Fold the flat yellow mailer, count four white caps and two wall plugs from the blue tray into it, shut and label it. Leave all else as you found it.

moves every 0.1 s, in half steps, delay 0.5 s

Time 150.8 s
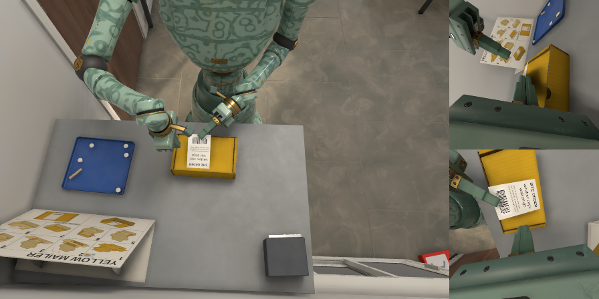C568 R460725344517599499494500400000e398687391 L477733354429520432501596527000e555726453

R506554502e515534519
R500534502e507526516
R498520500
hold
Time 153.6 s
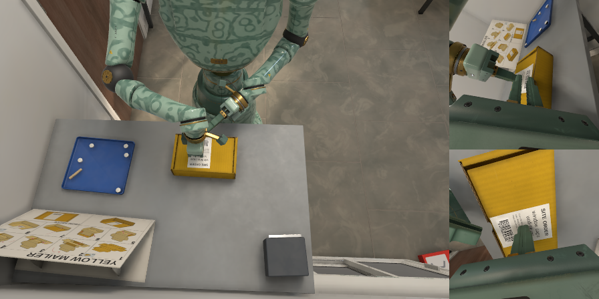C568 R476741345500600496494496400012e417693387 L485734362424526440502593537025e568725455

R500496502 L561474488
R500484502500500500528 L524488493502504502500
hold
R500498500500500500540 L500498500500500500500
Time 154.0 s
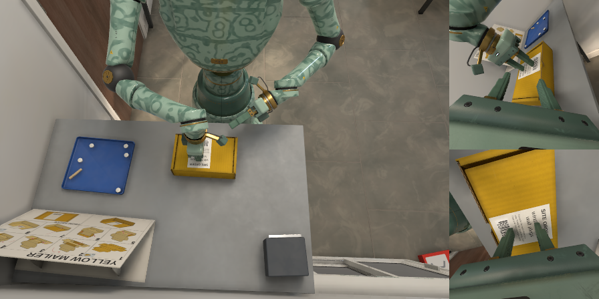C568 R476743345500600496494496400043e417694388 L505725361416528453502588548057e597715444

R500514500500500500540
R500520500500500500540
R500514502500500500534
R498504502
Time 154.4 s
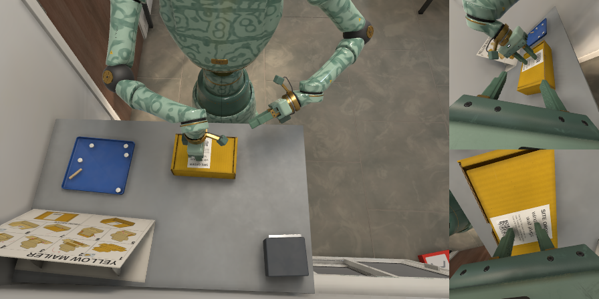C568 R476742345500600497494497400042e417693387 L519720360413528460503585553070e611703439

R492474502
R480440503500500498500
R456430503500500494500
R432446504501500490500
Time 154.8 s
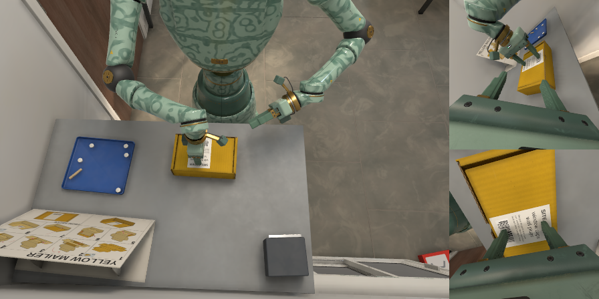C568 R476743345500600497494497400082e417694388 L519720360413528460503585553070e611703439

R416458505503500488500e421486527
R414462505503500488500e424488533
R414462505501500490500e426484537
R414460505501500490500e430478538
